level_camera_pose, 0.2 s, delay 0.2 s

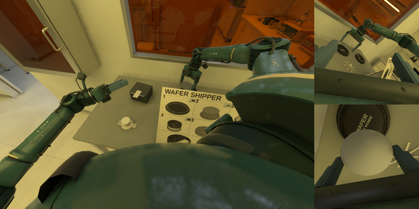R 203 480 572, -14 99 -7, 52 1 -85, 99. L -151 303 377, 85 -9 53, 40 -54 -74, 110. Base. Head -34 51. Camera 1408, 0 77 64, 100 0 0
R551620393486599493552501415099 L462576344585491553540446426110 B500500500 E500500

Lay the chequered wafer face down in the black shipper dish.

R559626398499600501542501409096
